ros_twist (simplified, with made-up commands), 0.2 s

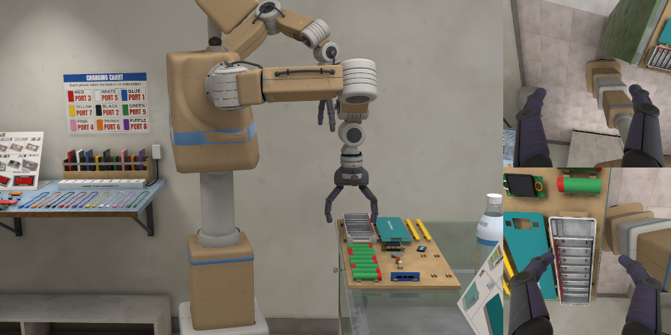R 352 -183 68, 0 0 -100, -97 24 0, 102, tips 0 -60 146, 0 58 147. L 396 219 268, 0 0 -100, 0 -100 0, 126, tips 0 75 146, 0 -74 147. Base. Camera -163 -1765 580, 15 97 -22, 99 -16 -3

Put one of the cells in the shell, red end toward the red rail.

right_twist: {linear: {x: -0.023, y: -0.214, z: -0.003}, angular: {x: -0.02, y: -0.01, z: 0.02}}
right_gripper: {position: 0.086}
right_thumb: {thumb_x: 0.000, thumb_y: 0.018, thumb_z: 0.001}
right_index: {index_x: 0.000, index_y: -0.039, index_z: 0.001}
left_twist: {linear: {x: 0.000, y: -0.003, z: 0.001}, angular: {x: 0.00, y: 0.00, z: 0.00}}
left_gripper: {position: 0.126}
left_thumb: {thumb_x: 0.000, thumb_y: 0.000, thumb_z: 0.000}
left_index: {index_x: 0.000, index_y: 0.000, index_z: 0.000}
cmd_vel: {linear: {x: 0.000, y: 0.000}, angular: {z: 0.00}}
